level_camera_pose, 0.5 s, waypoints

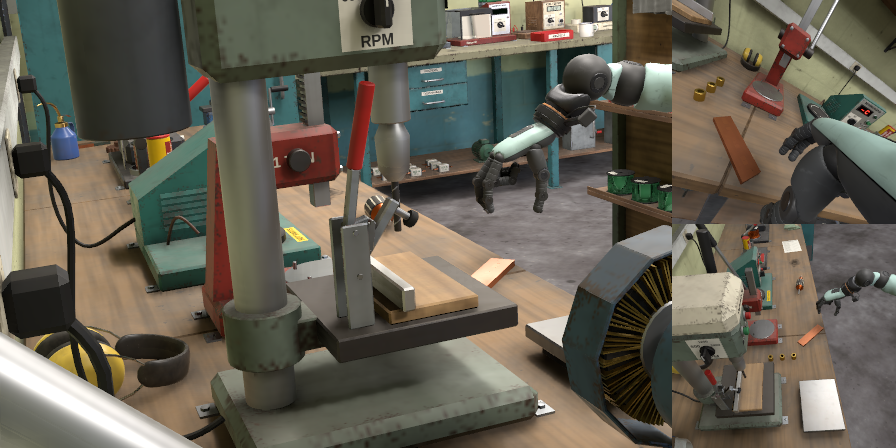R 260 387 1461, -10 99 -9, -99 -10 -4, 66, tips 15 6 125, 24 87 126, 5 87 125, -11 40 66, -27 37 60. Base. Camera 1361, -2 26 96, 100 8 0
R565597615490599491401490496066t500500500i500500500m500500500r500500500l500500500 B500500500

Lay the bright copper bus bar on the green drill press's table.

R555599596474596491408478533054t500508500i499495500m500494500
